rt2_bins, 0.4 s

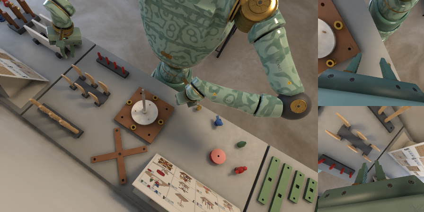R 419 -332 228, 23 -16 -96, 76 -58 28, 22. L 263 179 94, -17 -17 -97, -76 65 2, 54. Base. Camera 642 237 832, -36 -18 -92, -54 84 5

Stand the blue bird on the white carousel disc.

0 128 128 128 128 128 128 204 114 210 131 98 149 122 130 128 128 128
